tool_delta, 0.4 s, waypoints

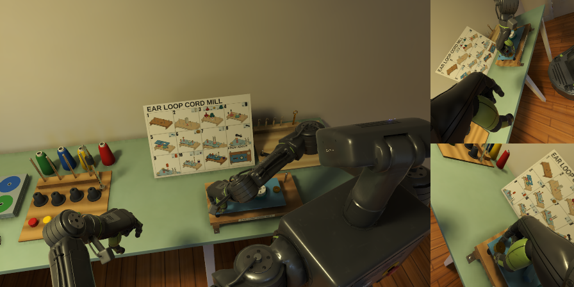R -20 913 598, -1 100 -1, -65 0 76, 9, tips 14 30 124, 15 63 126, 7 45 63, -10 42 56, -22 42 51. L -253 774 404, 1 100 -1, -61 0 -79, 25, tips 15 -19 125, 15 -74 125, 7 -44 74, -10 -41 66, -21 -39 60. Base. Camera 1770, -2 71 70, 100 3 0

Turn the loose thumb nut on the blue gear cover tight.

R501499499500499545491t503516495i503482494m500500500r500500500l501500500 L500500500500500500499t500500500i500500500m500500500r500500499l499500500 B500500500
